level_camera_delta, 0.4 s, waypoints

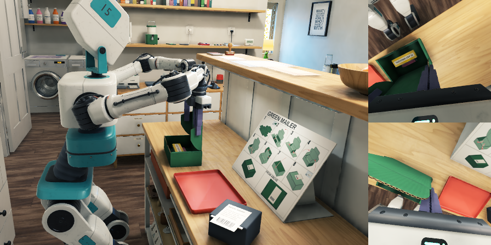R 71 440 1296, 1 100 0, 48 -1 -88, 2. L 28 440 1507, 1 100 1, 11 -1 99, 2. Base. Camera 1400, 1 29 96, 100 -3 0

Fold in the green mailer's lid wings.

R498509501510539476498 L501509483500461475498 B500500500
